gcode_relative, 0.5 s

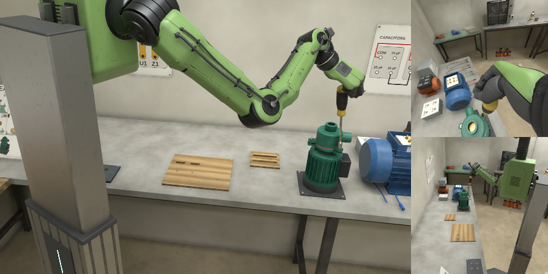R 602 -498 384, 62 -1 -79, -14 -99 -10, 0, tips 16 42 124, 24 51 125, 6 50 125, -10 42 58. Base. Camera -530 -760 767, 72 52 -46, 60 -80 2

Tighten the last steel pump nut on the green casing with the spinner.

G91 G1 X0.4 Y0.2 Z4.5 A0.2 B-0.3 C-0.2 S0.0
M100 (thumb) 1.2 10.2 -4.6
M100 (index) -1.5 -5.4 -2.2
M100 (middle) -0.4 -5.5 -3.5
M100 (ring) 0.1 0.5 -2.1
